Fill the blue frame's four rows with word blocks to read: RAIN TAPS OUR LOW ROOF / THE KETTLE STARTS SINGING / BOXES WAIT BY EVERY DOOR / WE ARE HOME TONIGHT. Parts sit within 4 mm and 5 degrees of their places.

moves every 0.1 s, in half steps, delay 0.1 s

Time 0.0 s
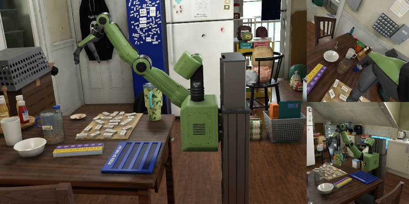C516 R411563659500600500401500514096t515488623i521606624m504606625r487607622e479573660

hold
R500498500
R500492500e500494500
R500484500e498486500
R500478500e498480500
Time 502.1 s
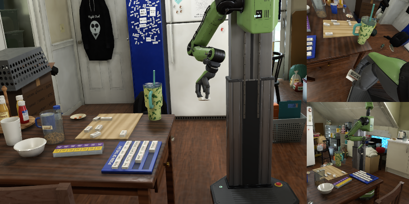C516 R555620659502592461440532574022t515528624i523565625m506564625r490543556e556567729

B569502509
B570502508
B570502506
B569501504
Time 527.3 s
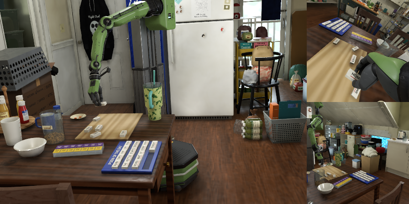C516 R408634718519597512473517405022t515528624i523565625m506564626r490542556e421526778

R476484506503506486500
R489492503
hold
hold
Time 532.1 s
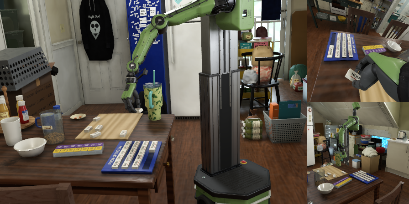C516 R466631662530595501437521425022t515528625i523565625m506564626r490543555e505527711

B533500482
B542499477
R502500498 B550499471
B556499466
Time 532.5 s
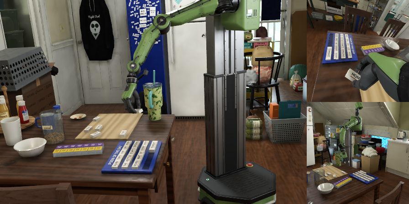C516 R466631660530595499432521429022t515528625i523565625m506564626r490543555e507527706

B562498462
B566498457
B570497455
B573497455
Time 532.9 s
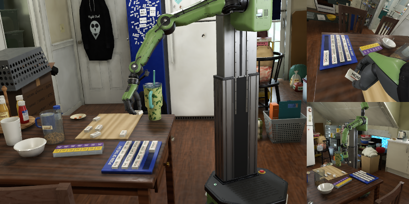C516 R467631653530595495424521439022t515528625i523565625m506564626r490543555e515527693

R500500500 B574497453
B573497454
B571497454
B568497457
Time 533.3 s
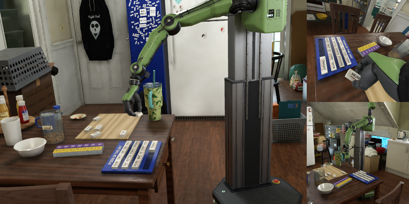C516 R467631647529595492417521448022t515528625i523565625m506564626r490543555e518527683

B564498460
B558498463
B552498467
B544499472
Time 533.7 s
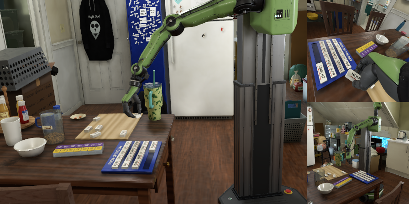C516 R466631641528595489412521458022t515528625i523565625m506564626r490543555e521527671

B536499479
B526499484
R500498500 B516499489
hold
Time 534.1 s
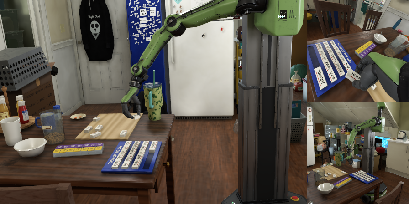C516 R466631638527595487409521463022t515528625i523565625m506564626r490543555e523527663

hold
R502500503
Rt501514496m500494498
hold
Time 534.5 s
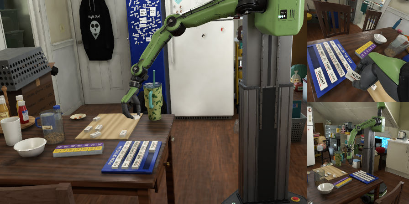C516 R466631637527595487409521463022t515528625i523565625m506564626r490543555e523527662

hold
hold
hold
R498510484499504508500 B500500500
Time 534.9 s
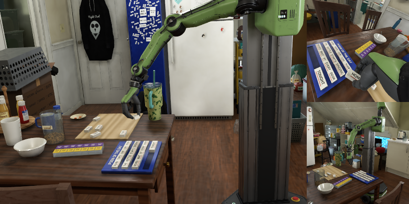C516 R466631638527595487409521463021t515529624i523565625m507565626r490543555e523527663

R496522465499506516500
R497532447497510522500
R499536438498514527500
R501536434499518528500
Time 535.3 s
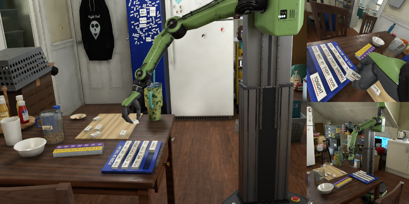C516 R464636630515598484406510468021t515529624i523565625m507565626r490543555e523530662

R504530432500518527500
R510524430501520524500
R514520429504522522500
R520516430504524519500
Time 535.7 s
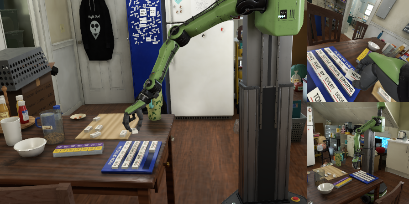C516 R465642616495599484402492481021t515529624i523565625m507565626r490543555e527540661

R525514431506524515500
R534510429508526511500
R542510426510526507500
R551514424511526502500
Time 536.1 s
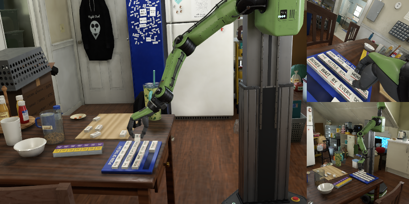C516 R471644602483598491402483498021t515529624i523565625m507565626r490543555e532551655

R557520427511524494500
R549526443510518490500
R537532462507510490500
R521530482503506490500
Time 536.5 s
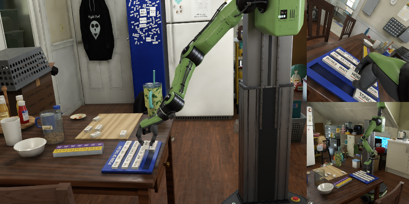C516 R482650588487599501402487512021t515529624i523565625m507565626r490543555e541565641

R512526493501502494500
R504514499500500497500
hold
hold
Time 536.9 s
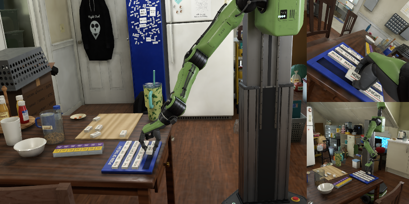C516 R483653587490599502401490513021t515529624i523565625m507565626r490543555e543567638

hold
R499510498500502497500
R499520498502504496500
R499522498
R499516498500500497500
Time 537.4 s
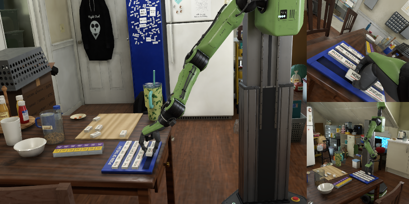C516 R483656587492600503401492514021t515529624i523565625m507565626r490543555e544568635

R500510500499500498500
R500506500
Rt502513496i500495499m499493497
hold
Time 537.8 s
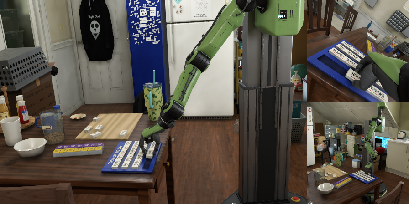C516 R483658587493600502401493514022t515528624i524565625m506565626r490543555e546569633

R503502500
R504502502
hold
R504502502
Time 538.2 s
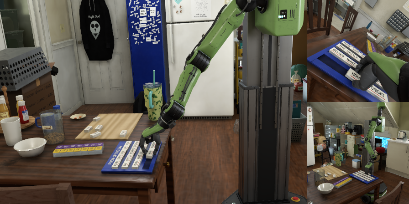C516 R484658587493600502401493514022t516529624i524565625m506565625r490543555e546569633

R502502503500500500500
hold
hold
R500502503t501509498i499495499m500495499
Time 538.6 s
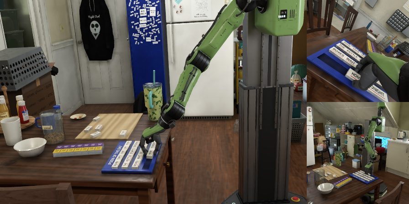C516 R484658588493600502401493514021t516529624i524566625m506565625r490543555e546569633

Rt500503499i500498499m500498499
Rt500499500i500501500m500501500
Rt500498500i500502500m500502500
Rt500496500i500503500m500503500
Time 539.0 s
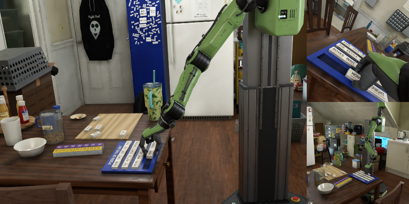C516 R484658588493600502401493514024t516529624i524567626m506567626r490543555e546569633

hold
R501500502
Rt500496501
Rt500495501
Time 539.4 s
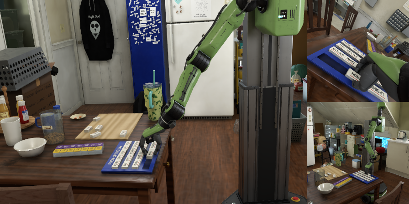C516 R484659588493600502401493514027t516528623i524570625m506568626r490543555e546569633

Rt499495501
Rt499495501
Rt499495501m499501500
Rt499494501m500501500
hold
R498496501
R501490502501500502500
R501478502501500504500t499496501
R500466500500500507500t500501500r500499503
